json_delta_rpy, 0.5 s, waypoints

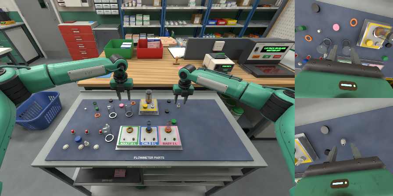R 683 -207 63, -1 1 -100, 0 -100 -1, 46. L 641 131 133, 0 -1 -100, -1 -100 1, 42. Base. Head 0 41. Camera 140 0 573, 75 0 -66, 0 -100 0

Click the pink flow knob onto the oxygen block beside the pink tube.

{"right": {"position": {"x": 0.2, "y": 0.0, "z": -0.2}}, "left": {"position": {"x": 49.0, "y": 43.1, "z": -72.6}, "rotation": {"roll": 0.5, "pitch": 0.1, "yaw": 0.0}}, "base": {"forward": -0.1, "left": 0.2, "turn_left": 0.0}}
